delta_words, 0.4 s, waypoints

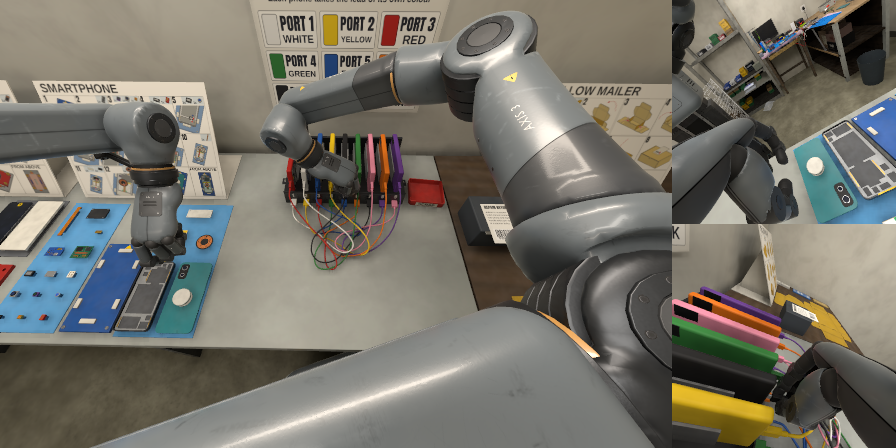R 21 488 438, 11 98 16, 95 -6 -30, 0, tips 13 40 123, 24 54 125, 6 53 123, -14 43 57. L -320 431 231, -9 100 -1, -8 0 100, 8, tips 18 -29 108, 25 -63 109, 6 -44 75, -13 -40 66. Base. Head -17 56. Camera 578, 0 83 55, 100 0 0

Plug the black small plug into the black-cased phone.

R away 9 tipaway 0t507530485i499483492m500488493r500500500 L right 0 close 1t500500500i500501500m500501500r500500500 B500500500
